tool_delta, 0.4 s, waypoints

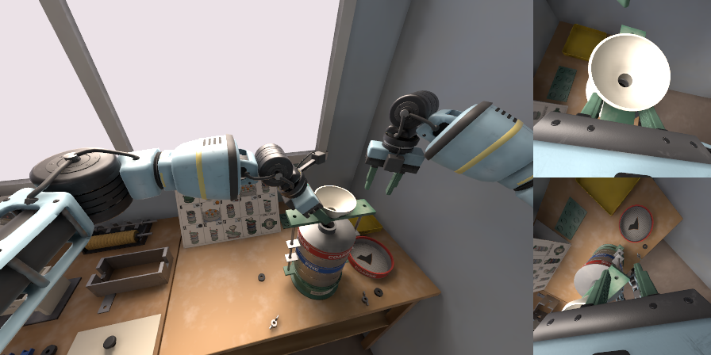R 309 318 408, 0 100 1, 91 1 -41, 42. L 144 360 359, 63 77 13, 20 0 -98, 53. Base. Camera 695, 0 57 82, 100 0 0

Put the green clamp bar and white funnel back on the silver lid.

R500500500 L494500507500501500490 B500500500
